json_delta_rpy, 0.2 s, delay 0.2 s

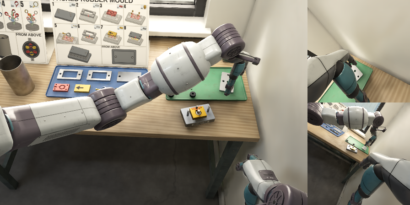R 738 199 175, 0 0 -100, 14 99 0, 119, tips 21 -14 152, 30 130 154, 6 130 155. L 821 643 122, 1 -18 -98, -58 -80 14, 85, tips 22 14 151, 22 -129 153, 9 -54 93. Base. Camera 475 -55 916, 3 61 -79, 100 -4 1

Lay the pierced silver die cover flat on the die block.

{"left": {"position": {"x": -2.6, "y": 18.4, "z": -13.5}, "rotation": {"roll": 2.8, "pitch": 0.4, "yaw": 5.2}}}
